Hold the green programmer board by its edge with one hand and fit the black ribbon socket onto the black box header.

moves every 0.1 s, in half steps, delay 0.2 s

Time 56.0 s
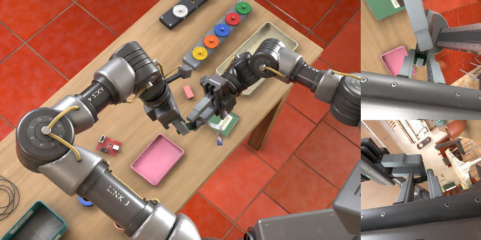C566 R511781374433495426525593472025e608761382 L507784373546587480527465410024e442709334

hold
hold
hold
hold
hold
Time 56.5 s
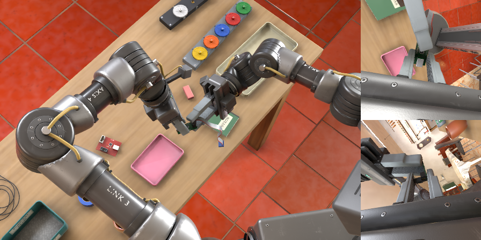C566 R511781374433495426525593472025e608761382 L507784373546587480527465410024e442709334

hold
hold
hold
hold
hold
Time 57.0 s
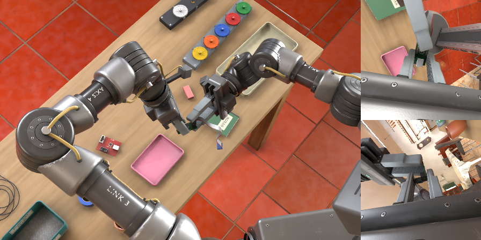C566 R511781374433495426525593472025e608761382 L507784373546587480527465410024e442709334

hold
hold
hold
hold
hold
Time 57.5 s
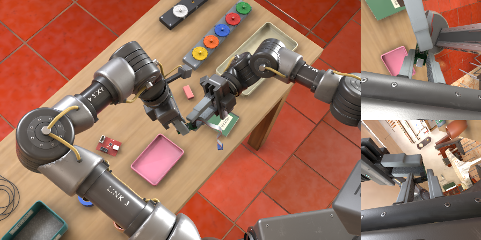C566 R511781374433495426525593472025e608761382 L507784373546587480527465410024e442709334

hold
hold
hold
hold
hold
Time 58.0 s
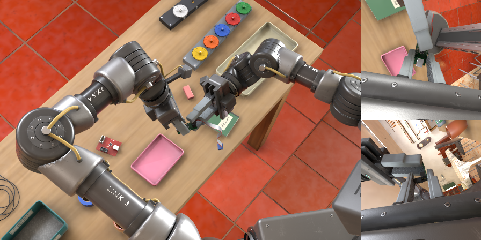C566 R511781374433495426525593472025e608761382 L507784373546587480527465410024e442709334

hold
hold
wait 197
R499500503502502499500 L501502502502502499500
R495500504 L498504505502504499500
R494502507504506498500 L497504508504506498500
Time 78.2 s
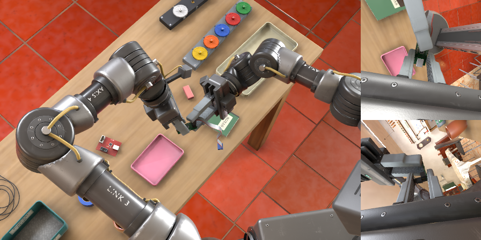C566 R511782374433496426525593472025e608761382 L507784373546587480527466410024e442709334

R493502510504508498500 L495506509504508498500
R492502511504508498500 L494506511505508497500
R493502512505510497500 L493506512505510496500
R491504513505512497500 L491508513506512495500
R489504514507512497500 L490508516506512495500
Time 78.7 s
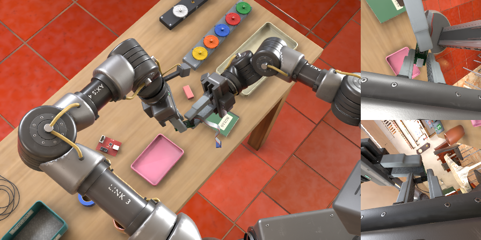C566 R509782376428500430526593474025e610762383 L506785376546586481520468407024e443710335

R488506517507512497500 L489508518507512497500
R488506517507512497500 L489510518509512496500
R488508517509514496500 L489512518509514496500
R486508518509516496500 L488512521509516496500
R487510519509516496500 L489512523509516496500
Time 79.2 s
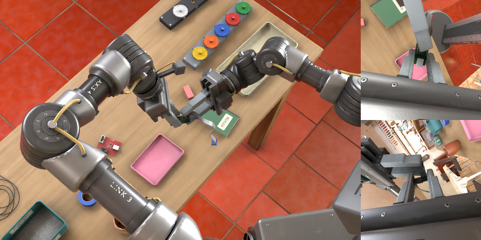C566 R506784380422508439527594478025e613764383 L503787380548586481508474404024e444711336

R486510522509516496500 L489514523510514493500
R485512520509516496500 L487516524510514493500
R483514521511518495500 L486518522510516493500
R483516521511518495500 L487518524511516495500
R486516522511518495500 L488520526511516495500
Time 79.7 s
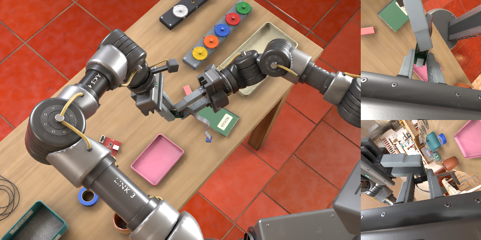C566 R503788385414517451529594481025e616767383 L499791386550584481493482402024e446712340

R486518522511518495500 L488522526511516495500
R484520523510518493500 L487524524511516495500
R483522521508518494500 L487526524509516496500
R483522521509518496500 L487526524510516493500
R486524522511518495500 L489528525510514493500
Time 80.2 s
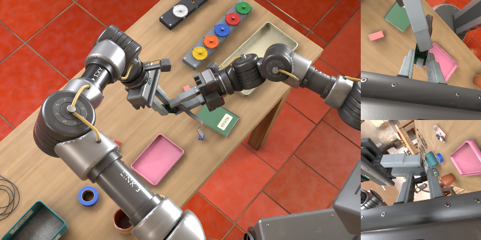C566 R499793391410526466533593485025e616770382 L495796392552583481477492403024e450714345

R486524522511516495500 L489528523511514495500
R487524519509516496500 L489528523509514496500
R486524518509516496500 L490528520509514496500
R489524518509516496500 L490528520509514496500
R488522517509514496500 L491526519509512496500
